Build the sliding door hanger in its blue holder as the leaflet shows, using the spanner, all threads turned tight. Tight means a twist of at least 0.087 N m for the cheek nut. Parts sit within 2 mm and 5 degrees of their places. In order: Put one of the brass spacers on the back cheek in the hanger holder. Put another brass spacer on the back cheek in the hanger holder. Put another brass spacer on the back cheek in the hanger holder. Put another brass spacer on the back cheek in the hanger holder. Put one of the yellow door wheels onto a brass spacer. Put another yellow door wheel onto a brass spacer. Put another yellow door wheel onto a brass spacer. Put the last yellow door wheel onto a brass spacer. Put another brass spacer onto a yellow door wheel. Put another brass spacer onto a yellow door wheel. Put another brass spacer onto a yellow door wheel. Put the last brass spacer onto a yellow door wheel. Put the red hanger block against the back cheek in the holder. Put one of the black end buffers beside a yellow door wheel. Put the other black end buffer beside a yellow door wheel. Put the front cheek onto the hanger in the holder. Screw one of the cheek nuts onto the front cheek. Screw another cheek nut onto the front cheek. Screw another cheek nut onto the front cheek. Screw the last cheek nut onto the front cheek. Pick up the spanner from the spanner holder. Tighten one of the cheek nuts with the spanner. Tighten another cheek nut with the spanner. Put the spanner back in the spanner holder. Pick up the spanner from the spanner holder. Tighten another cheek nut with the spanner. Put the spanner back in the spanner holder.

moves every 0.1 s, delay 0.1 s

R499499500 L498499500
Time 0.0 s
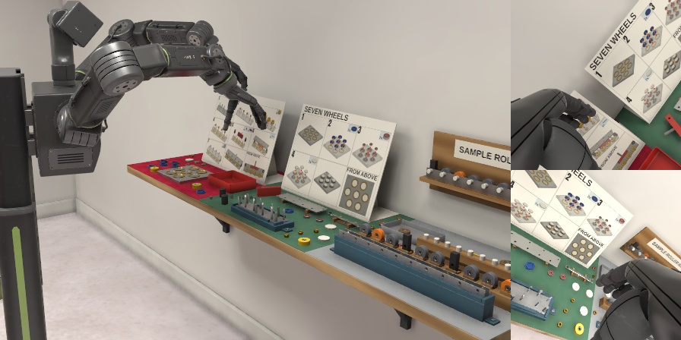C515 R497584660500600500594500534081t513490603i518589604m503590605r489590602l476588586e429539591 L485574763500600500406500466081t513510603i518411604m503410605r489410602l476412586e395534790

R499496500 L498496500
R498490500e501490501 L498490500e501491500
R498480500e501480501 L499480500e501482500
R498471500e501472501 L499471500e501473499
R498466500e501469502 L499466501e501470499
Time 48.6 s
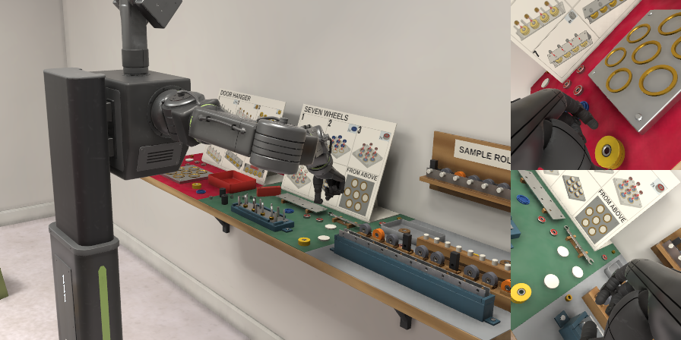C515 R550625622501600500559500581012t514522591i514557592m505536562r491534555l482533550e515569534 L410654824500600500414500449034t513492605i513428606m505463562r492466555l482467550e378575751

R526491458
R518493471e484508490
R510496483
hold
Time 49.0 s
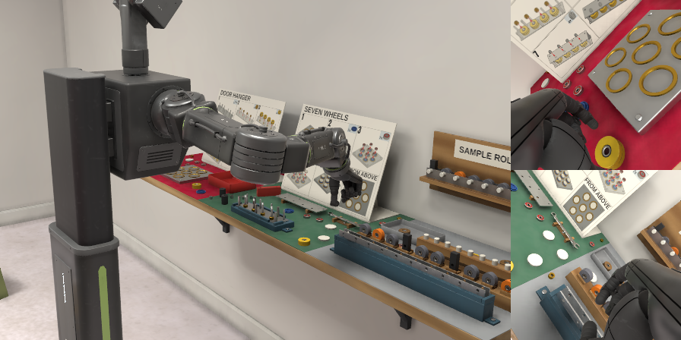C515 R558623610500600500560500580012t514522591i514557592m505536562r491534555l482533550e506571528 L410654824500600500414500449034t513492605i513428606m505463562r492466555l482467550e378575751

hold
hold
hold
L499504500t500497500i500502500
L499509500t500495500i500504500
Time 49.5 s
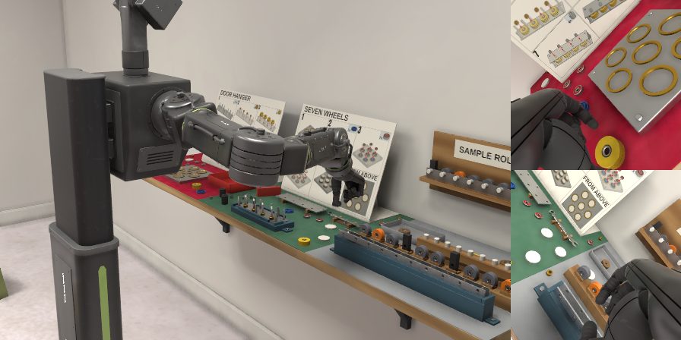C515 R558623609500600500560500580012t514522591i514557592m505536562r491534555l482533550e505572527 L410654824500600500414500449034t513492605i513428606m505463562r492466555l482467550e377576750

L500511501
L500509500t500496500i500504500
L500505500t500496500i500505500
hold
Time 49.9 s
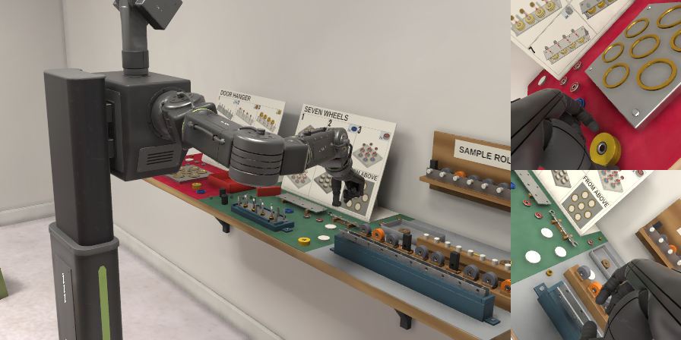C515 R558623609500600500560500580012t514522591i514557592m505536562r491534555l482533550e505572528 L410658824500600500414500449026t513487605i513433606m505463562r492466555l482467550e379578751

Lt499496500i499505500
Lt499496500i499505500
Lt500496500i500506500
Lt500496500i500506500
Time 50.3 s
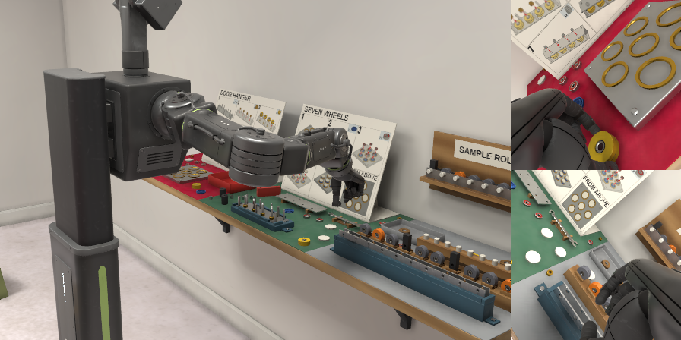C515 R558623609501600500560500580012t514522591i514557592m505536562r491534555l482533550e505572528 L410658824500600500414500449019t512483605i512439606m505463562r492466555l482467550e380578751

Lt500499500i500503500
Lt501494499i501507499m500500499r500500499l500500499
Lt501490498i501510497m500500497r500500497l501500498
hold
Lt501489498i501511498m500500497l501500498
L500495499m500500497r500500498l500500498
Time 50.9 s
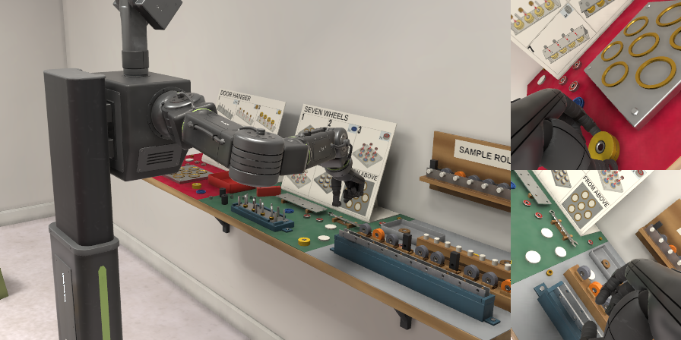C515 R558623609501600500560500580012t514522591i514557592m505536562r491534555l482533550e505572528 L410658824500600500414500449017t513482605i513442605m505463560r492466553l482467548e380578751

L501491497r500500498
L505486492i501511497m500500497r500500498l500500498
L510484485500502500500
L518485474500504500500m500500498r500500498l500499498
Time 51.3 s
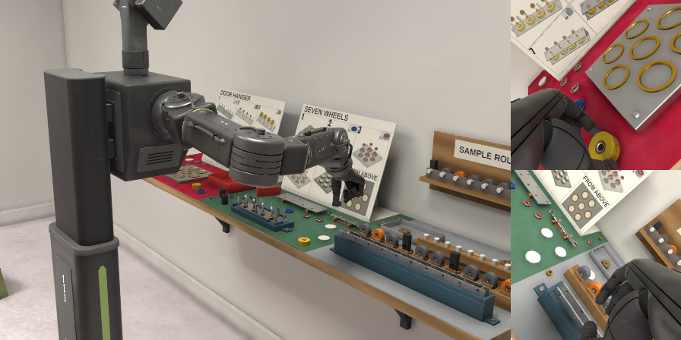C515 R558623609500600500560500580012t514522591i514557592m505536562r491534555l482533550e505572528 L411656824500600500414500449017t513482605i512442606m505463557r492466551l482467546e378577751

L525488464500506500500t500489498m500500498r500500498
L532490456500507499500
L537491450500508499500i502510498m500499498r500499499l500499498
L542490445500509499500
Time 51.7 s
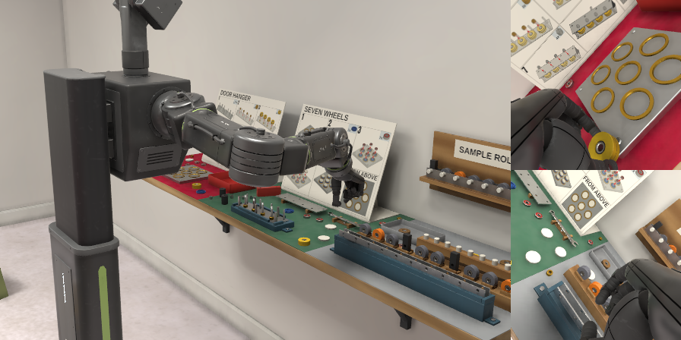C515 R558623609500600500560500580012t514522591i514557592m505536562r491534555l482533550e505572528 L417653815499600500412499453017t512482605i512442605m505463554r492467549l482466544e370572747

L544490440500510499500
L546490438500511499500r500499499
L547490436500511499500
L547491436499511500500
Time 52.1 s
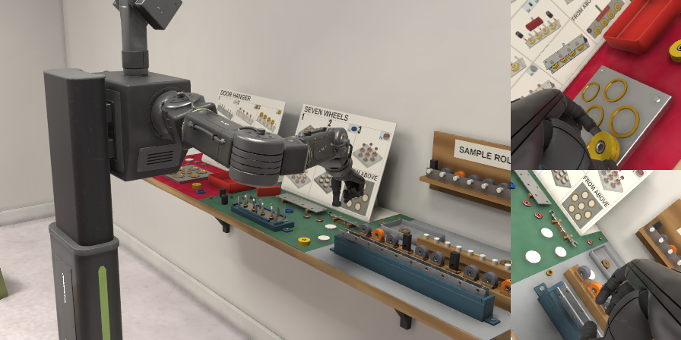C515 R558623609500600500560500580012t514522591i514557592m505536562r491534555l482533550e505572528 L429650798500600501408500462017t512482605i513442606m505462553r492465548l482465543e363570744

L547491435499511500500
L547491436499511500500t501489498r499499499
L547491436499511499500
L547491436499511499500
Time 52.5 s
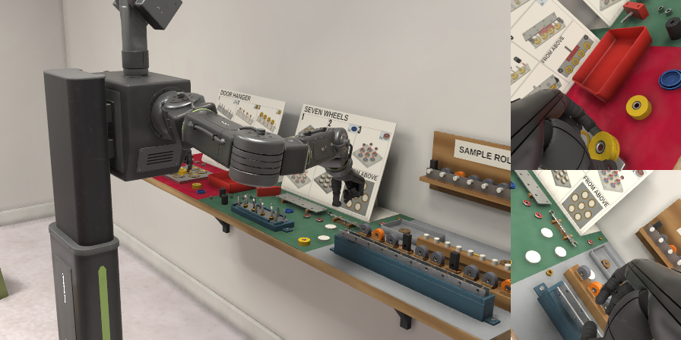C515 R558623609500600500560500580012t514522591i514557592m505536562r491534555l482533550e505572528 L443648779500600501404500472017t512482605i513442606m505462553r492465547l482465543e362570743

L547491436499511499500
L547491436500511500500
L546492436500510500500
L546492436500510500500
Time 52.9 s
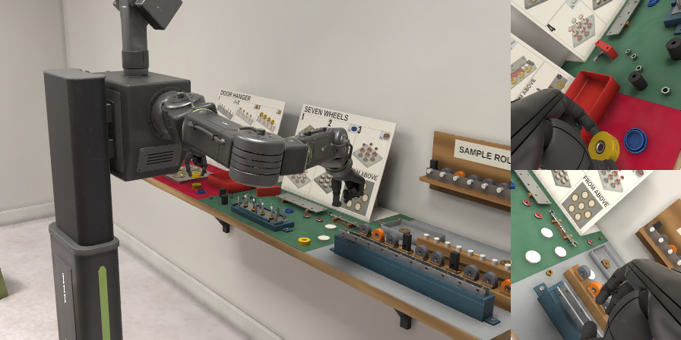C515 R558623609501600500560500580012t514522591i514557592m505536562r491534555l482533550e505572528 L458645759500600500401500484017t512482605i513442606m505462553r491464547l482465543e368571746

L546492437500510499500
L546491437499511499500
L546491437499511499500
L546491437499511499500e557511514
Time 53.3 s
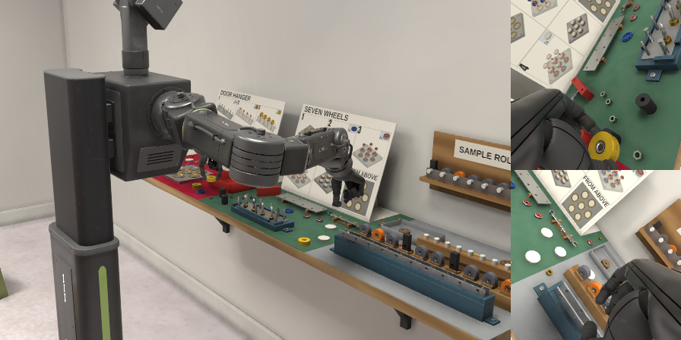C515 R558623609500600500560500580012t514522591i514557592m505536562r491534555l482533550e505572528 L472643740500600500400500494017t512482605i513442606m505462553r491464547l482465543e379574751

L546491437500510499500e563511511
L546491437500510499500t502489498e567509508
L544492438500510500500e569511503
L540494444500509500500
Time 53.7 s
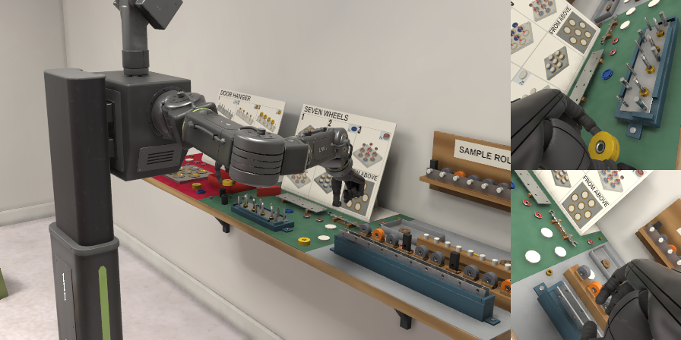C515 R558623609500600500560500580012t514522591i514557592m505536562r491534555l482533550e505572528 L486640721500600500400500505017t512482605i513442606m505462553r491464547l482465543e397577755

L533497453500508500500
L523503467500506499500
L513507479
L506508489
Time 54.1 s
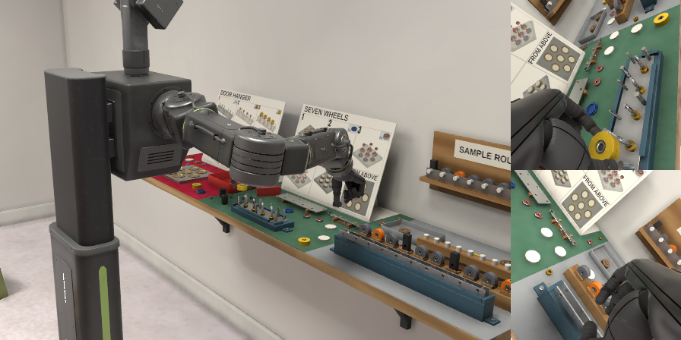C515 R559623609500600500560500580012t514522591i514557592m505536562r491534555l482533550e505572528 L497639705499600500401499514017t513482605i513442606m505462553r491464547l482465543e415580754

hold
hold
hold
hold
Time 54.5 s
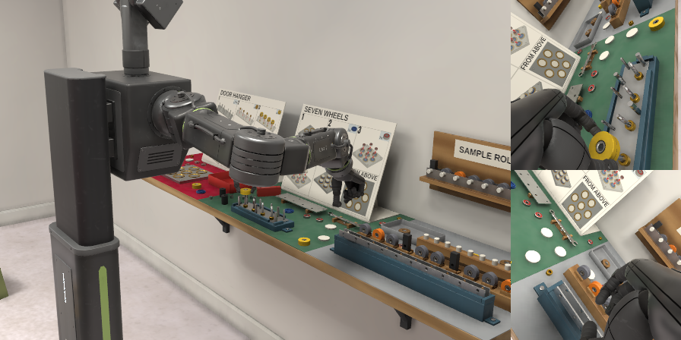C515 R558623609500600500560500580012t514522591i514557592m505536562r491534555l482533550e505572527 L499642702500600500401500516017t513482605i513442606m505462553r491464547l482465543e418582753

hold
hold
L498499501
hold
L498499501
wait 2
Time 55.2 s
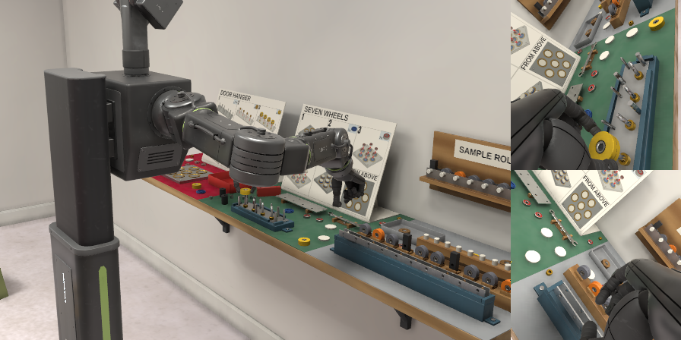C515 R558623609500600500560500580012t514522591i514557592m505536562r491534555l482533550e505572527 L498642703500600500401500516017t513482605i513442606m505462553r491464547l482465543e418582753

L499501501
L498503501
L498505501
L498507501
L499510500
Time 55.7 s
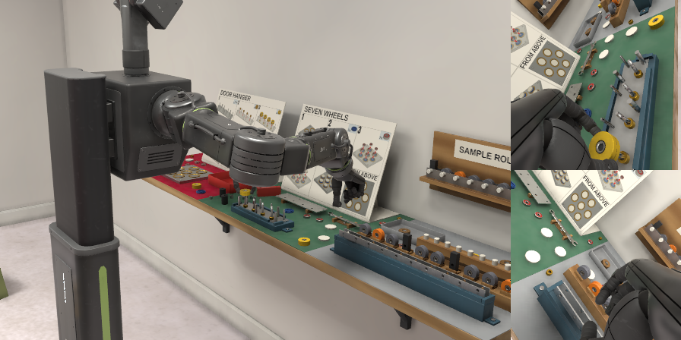C515 R559623609500600500560500580012t514522591i514557592m505536562r491534555l482533550e505572527 L498643703500600500401500516017t513482605i513442606m505462553r491464547l482465543e417583753

L499514500
L499516500
L499516500
L499515500
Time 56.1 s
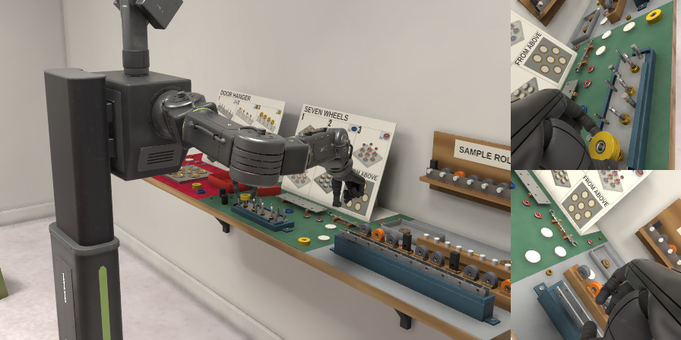C515 R559623609500600500560500580012t514522591i514557592m505536562r491534555l482533550e505572527 L498647703500600500401500516017t513482605i513442606m505462553r491464547l482465543e417585753

L499513500
hold
hold
hold
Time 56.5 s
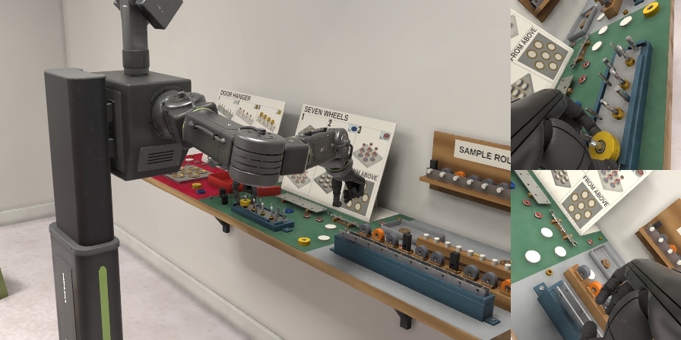C515 R558623609500600500560500580012t514522591i514557592m505536562r491534555l482533550e505572527 L498651703500600500401500516017t513482605i513442606m505462553r491464547l482465543e417587752

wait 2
Lt500494499i500505499
L499499500t501500500i500501500
Lt500501500i500499500
L499498500t500502500i500499500
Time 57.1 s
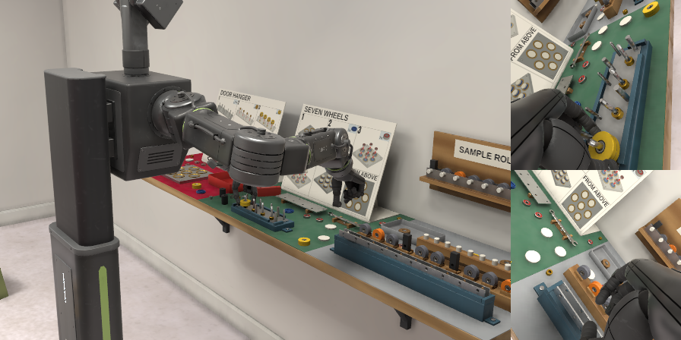C515 R558623609500600500560500580012t514522591i514557592m505536562r491534555l482533550e505572527 L498651703500600500401500516018t513482605i512441606m505462553r491464547l482465543e417588752

L499493500t500502500i501498500
L498486500t500503500i501497500
L497474502t500507500i500492500m500501504r500501503l500500502e498483505
L494466507t500509500i500489500m500500505l500501502
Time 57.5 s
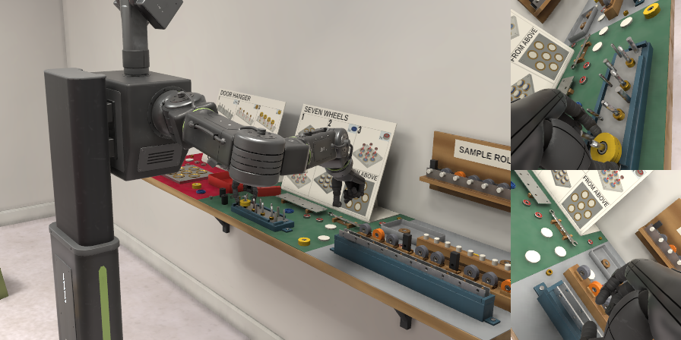C515 R559623609500600500560500580012t514522591i514557592m505536562r491534555l482533550e505572527 L498649703500600500401500516022t513485605i513439606m505462553r491464547l482465543e417587752

L485469521t500507500m500500505r500501506l501502505
L474479538i500496499m500500505l500501503
L464492552m500501504
L458503561m500501503r500500502l500500501
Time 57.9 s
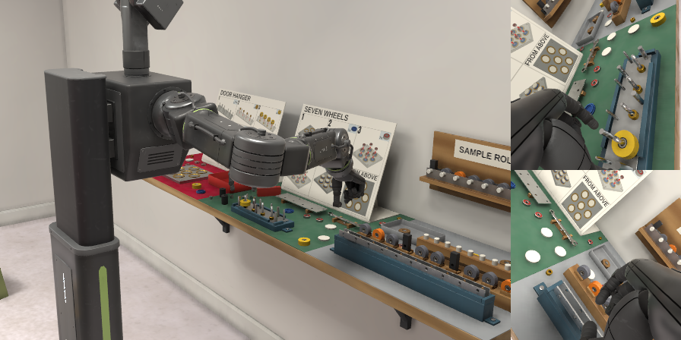C515 R559623609500600500560500580012t514522591i514557592m505536562r491534555l482533550e505572527 L495640708500600500401500516035t513493605i513428606m505463559r491466552l482467547e412580754

L456509564t500500499m500500502l501500501
L455512566l501500501
L455512566r500500501l500500501e449486491
L455513566l500500501
